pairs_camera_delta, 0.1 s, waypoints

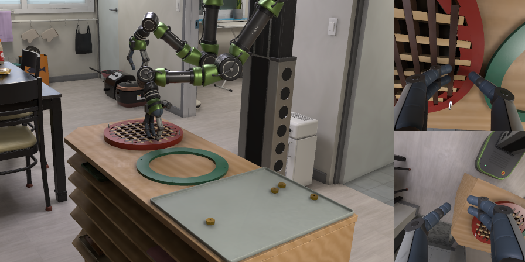R -290 -313 2324, -3 95 31, 89 17 -42, 30, tips 0 -24 146, 12 23 147, -12 22 147. L -174 16 1933, -3 95 32, 57 28 -77, 31, tips 0 26 146, 12 -22 146, -12 -23 147. Base. Camera 1527, 3 -95 -32

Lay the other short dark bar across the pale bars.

R: position x=+17 y=+17 z=-36 rotation rx=-2.7 ry=+15.1 rz=+9.7 grip=+24 thumb thumb_x=+0 thumb_y=-11 thumb_z=+0 index index_x=+0 index_y=+13 index_z=+0 middle middle_x=+0 middle_y=+12 middle_z=+0 | L: position x=+4 y=-27 z=-17 rotation rx=+0.3 ry=+0.0 rz=+0.1 grip=+26 thumb thumb_x=+0 thumb_y=+11 thumb_z=-1 index index_x=+0 index_y=-13 index_z=+1 middle middle_x=+0 middle_y=-12 middle_z=+0 | base forward=+0 left=+0 turn_left=+0.0
